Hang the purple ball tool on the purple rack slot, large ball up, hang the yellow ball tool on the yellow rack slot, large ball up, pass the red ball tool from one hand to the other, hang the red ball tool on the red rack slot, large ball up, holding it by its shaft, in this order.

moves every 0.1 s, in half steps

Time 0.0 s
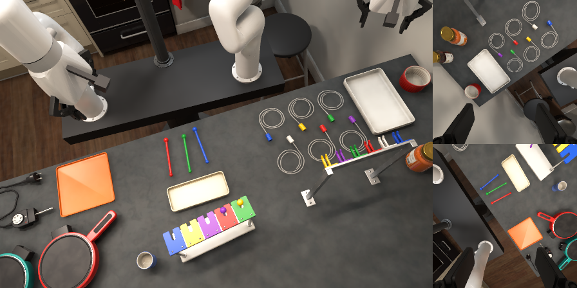C566 R413654347511599499471502404089e333630412 L600667403502599488407506535089e506628458

hold
L489506491497498500500
L472514477493494498500
L449526455489490497500
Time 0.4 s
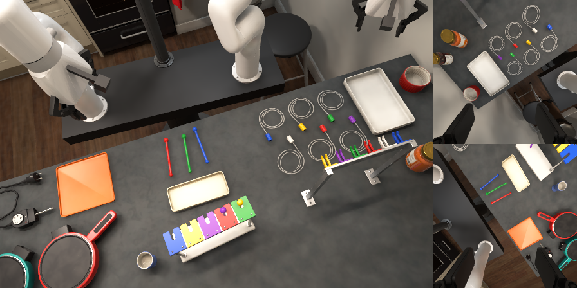C566 R413654347511599499471502404089e333630412 L596668400503599485406508533089e505629459

L428536436485486495500
L413544425482484495500
L405546419479484495500
L406546421476482495500
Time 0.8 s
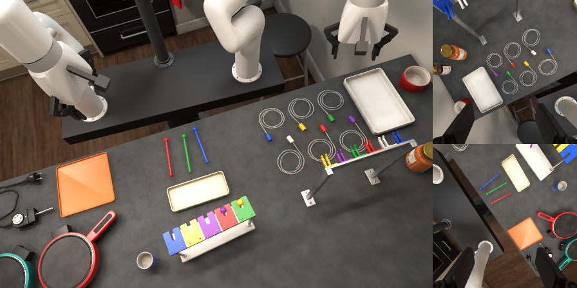C566 R413654347511599499471502404089e333630412 L579677385508596474403514521089e494633467

L406548421476482495500e445530538
L405548419477482496500e449530534
L405548419477484496500e458528528
L408548419476484498500
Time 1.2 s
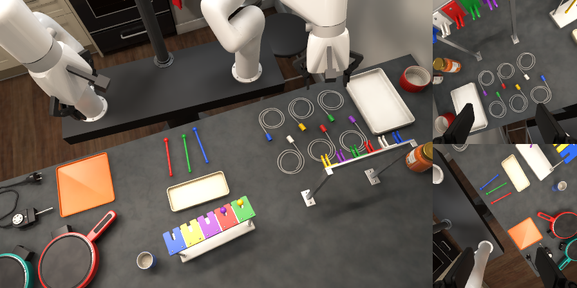C566 R413654347511599499471502404089e333630412 L561686369514591462402518507089e485638474

L405548419476484498490
L408546419475484499500
L406546421475484499479
L408546419475484499500
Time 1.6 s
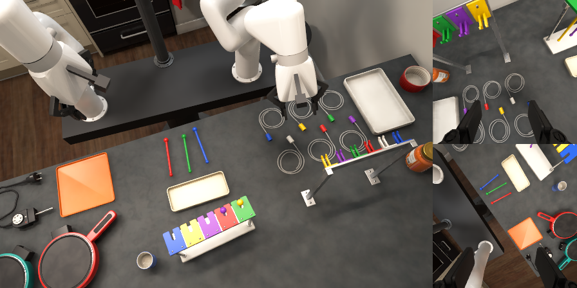C566 R413654347511599499471502404089e333630412 L543696353520584450402519492066e481641477

L403548418475486499477
L406548418473486501500e495488466
L405548419473486501480
L405546419473486501500
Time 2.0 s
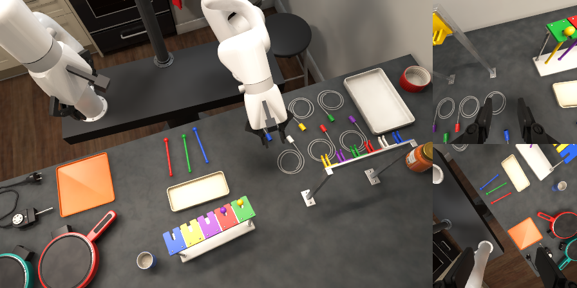C566 R413654347511599499471502404089e333630412 L525705337526575439404516479037e480639471

L403546418473488503492
L402544416473490503500
L403544418473490503500
L401544418473490503500
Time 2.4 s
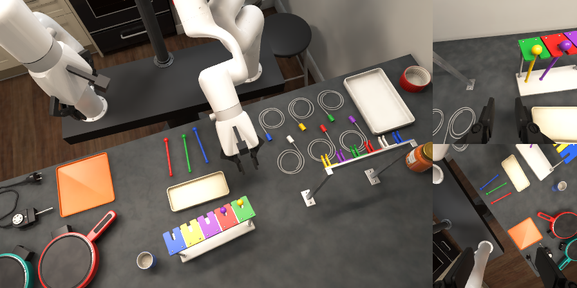C566 R413654347511599499471502404089e333630412 L506714321530564429406510469032e473640455

L402546419473488503500
L412546427476490504500
L423540438479492504500
L446530455483494502500
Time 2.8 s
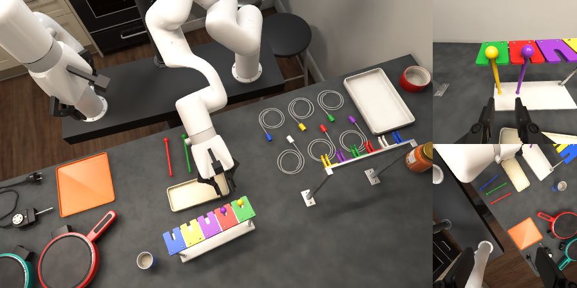C566 R413654347511599499471502404089e333630412 L490722307534553422408502461032e456655443

L463520469489498502500
L482510484
L490502490496500501500
L490502495
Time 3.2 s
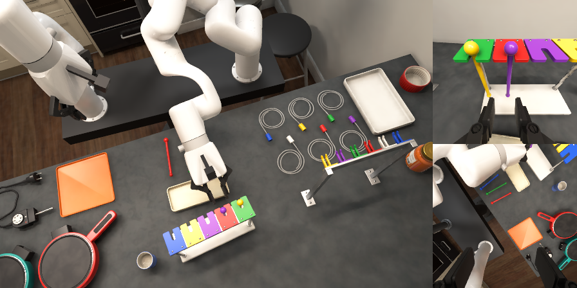C566 R413654347511599499471502404089e333630412 L486724304535550421408500460032e452661441

hold
hold
hold
L505500476
L510498452
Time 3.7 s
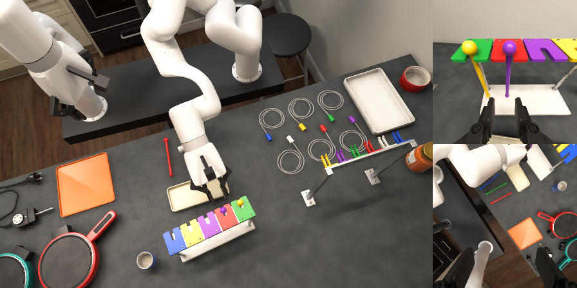C566 R413653348511599499471502404089e333630412 L486724303534550420408500460032e451662439

L519498438500498500500
L517500445
L515502458
L512498472
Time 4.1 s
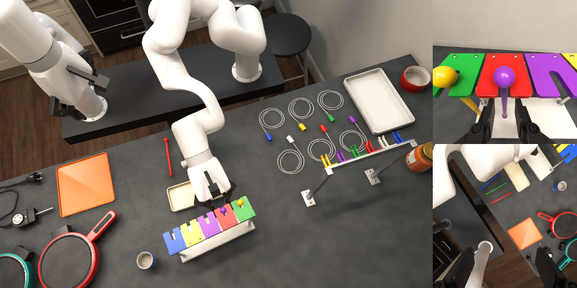C566 R413654347511599499471502404089e333630412 L489724292535550421409500459032e453663429

L503500489
L500498494
hold
L500500500500500500468
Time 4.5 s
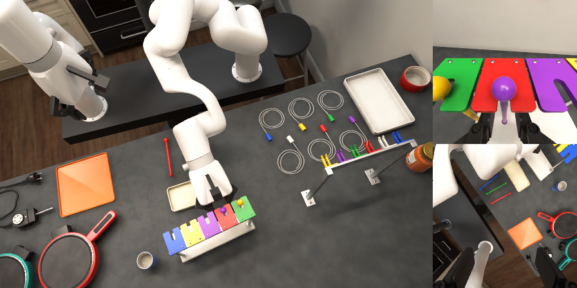C566 R413654347511599499471502404089e333630412 L490724290535550421409500459032e454663427

hold
hold
hold
hold
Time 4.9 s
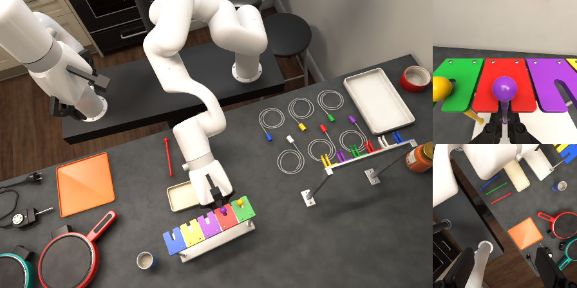C566 R413654347511599499471502404089e333630412 L490724290535550421409500459006e454663427

L500500500
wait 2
L498496507
L494492514
L489492524
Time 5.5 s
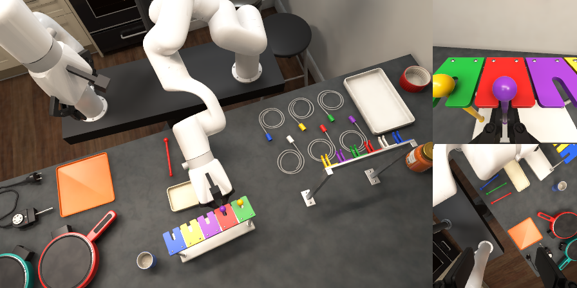C566 R413654347511599499471502404089e333630412 L489723291535550421409500460006e453663428

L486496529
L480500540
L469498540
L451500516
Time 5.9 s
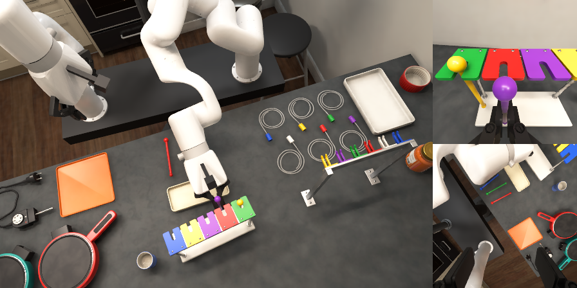C566 R413654347511599499471502404089e333630412 L485723299535550421408500460006e451663436

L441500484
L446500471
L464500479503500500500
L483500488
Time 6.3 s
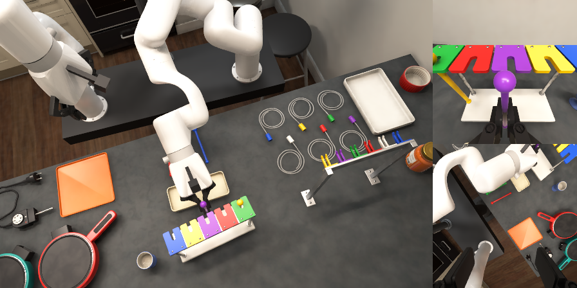C566 R413654347511599499471502404089e333630412 L475723295535550421409500459006e447670438

L493498493
L496500498
hold
L500500500
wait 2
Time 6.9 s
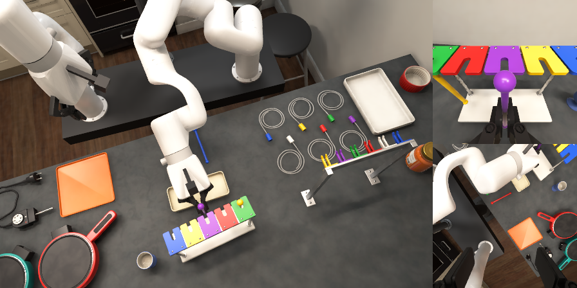C566 R413654347511599499471502404089e333630412 L474723294535551421409500460006e447670437

L502500496492500497500
L503500492486500494500
L507504487486500494500
L512500481490500495500
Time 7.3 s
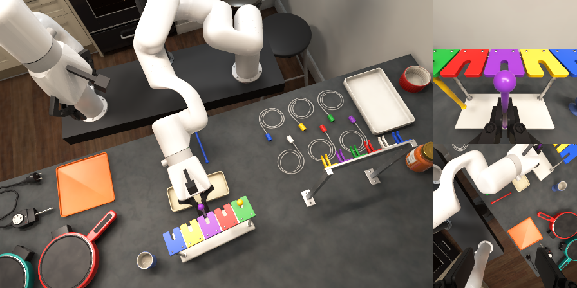C566 R413654347511599499471502404089e333630412 L475723292537544418409500459006e445675437

L511500479
L506500480
L505500482
L508500482
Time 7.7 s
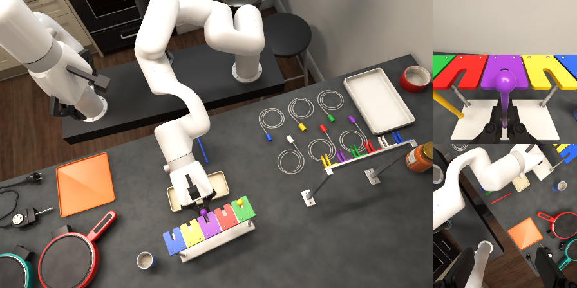C566 R413654347511599499471502404089e333630412 L477723288537542417409500459006e445676433

L508500482
L508502482
L509506483
L505508487
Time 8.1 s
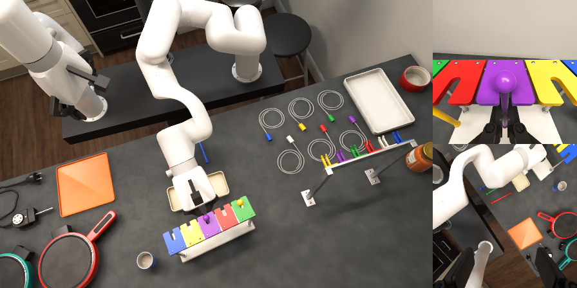C566 R413654347511599499471502404089e333630412 L479723285537543417409500460006e446676429

L500506494
hold
hold
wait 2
L500502500500500500526
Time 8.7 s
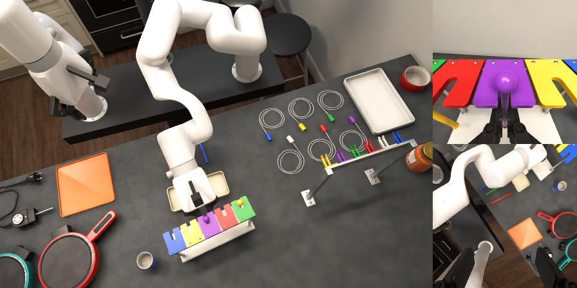C566 R413654347511599499471502404089e333630412 L479724285537542417408500460006e446677428

hold
hold
hold
hold
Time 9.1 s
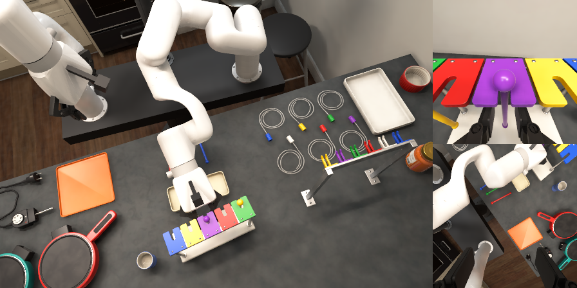C566 R413654347511599499471502404089e333630412 L479724285537542417408500460032e446677428

hold
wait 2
L491498520
L483498543
L475496570
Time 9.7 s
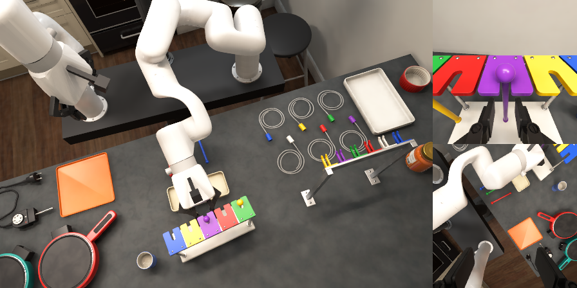C566 R413654347511599499471502404089e333630412 L477724289536543417408500460032e445676432

L490496580
L530496576504500502500
L572498559510500505500
L598498540510498505500
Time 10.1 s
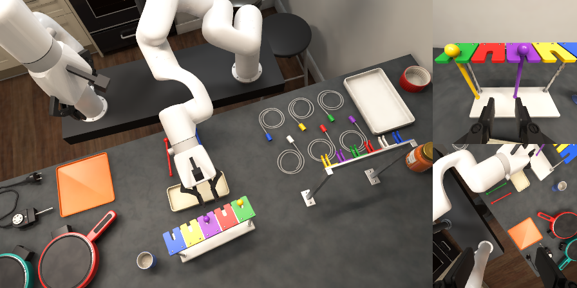C566 R413653347511599499471502404089e333630412 L482723303536545418408500460032e447668443

L583502532510500505500
L554504523
L539500513
L517502506501500501500
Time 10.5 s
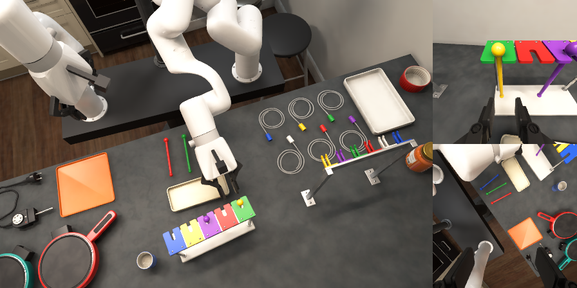C566 R413654347511599499471502404089e333630412 L494723308535549420408500460032e456656440

L514500503
hold
hold
hold
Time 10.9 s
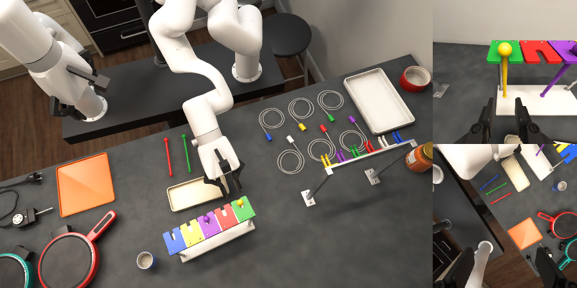C566 R413654347511599499471502404089e333630412 L496723308535550420408500460032e457655439

L509500478
L518502455
L526502443
L523504448
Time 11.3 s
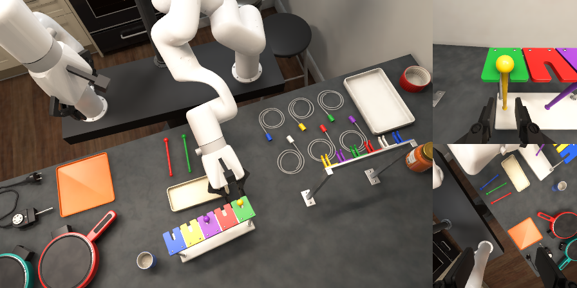C566 R413654347511599499471502404089e333630412 L499724300535550420409500460032e458655432

L517500459
L514500474
L503500489
hold
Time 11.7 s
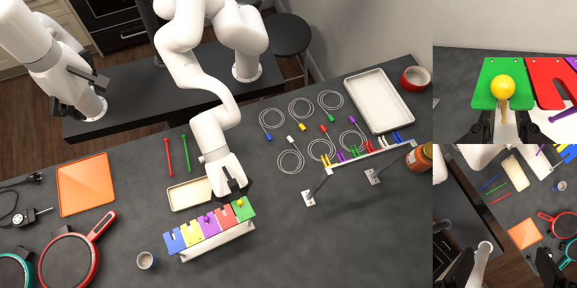C566 R413654347511599499471502404089e333630412 L501724295535550421409500460032e460655425

hold
L497500500501500499468
hold
L499500499500500500500
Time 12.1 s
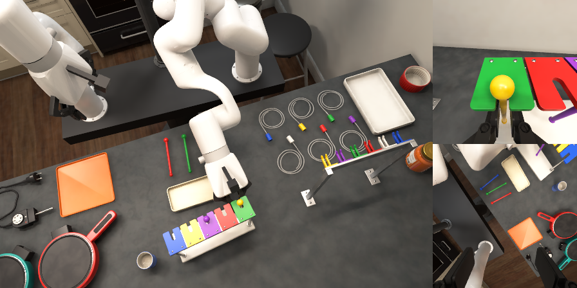C566 R413654347511599499471502404089e333630412 L501724295535550421409500460008e460655426

hold
hold
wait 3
L497494508
L494490514
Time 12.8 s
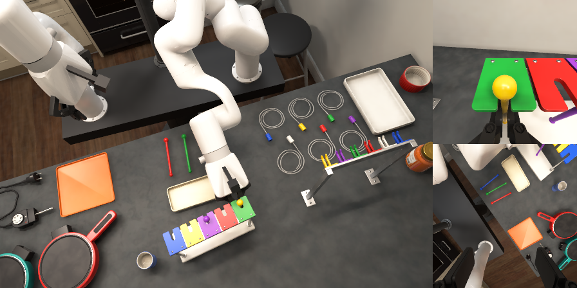C566 R413654347511599499471502404089e333630412 L501724296535550421409500460006e460655426

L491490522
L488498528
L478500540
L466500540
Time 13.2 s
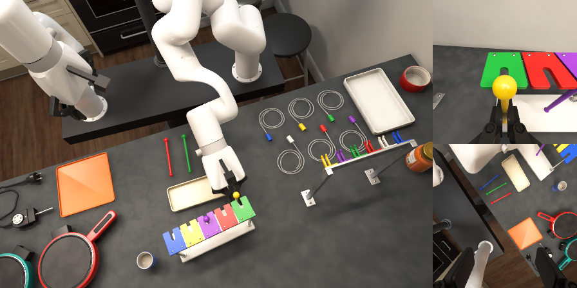C566 R413654347511599499471502404089e333630412 L498723301535550421408500460006e459654432

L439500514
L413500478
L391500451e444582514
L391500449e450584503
